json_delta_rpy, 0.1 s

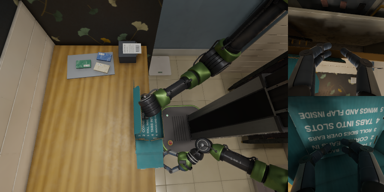R 445 -33 884, 5 21 -98, -1 98 21, 25, tips 0 -21 145, 12 21 147, -12 21 146. L 347 228 840, 83 -2 -55, 1 100 -1, 23, tips 0 21 145, 12 -19 147, -12 -19 147. Base. Camera 505 143 1675, -8 -33 -94, -100 6 7

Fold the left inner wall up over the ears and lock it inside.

{"right": {"grip": 0.39}, "left": {"position": {"x": 4.1, "y": 5.2, "z": 8.6}, "rotation": {"roll": -1.3, "pitch": 3.2, "yaw": -1.5}}}
